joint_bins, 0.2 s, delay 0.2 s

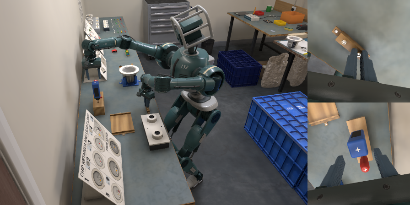R joints 113 30 -101 55 -74 102 -44, 581 -263 264, -1 0 -100, 93 -36 0, 57. L joints 101 -9 -109 101 -83 68 117, 289 -109 30, 0 0 -100, 18 -98 0, 8. Torso joints 326. Base. Camera 950 1037 971, -44 -70 -57, -85 53 0

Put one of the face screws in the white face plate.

128 128 128 128 128 128 128 133 133 134 132 133 132 131 128 15 128 128 128 128
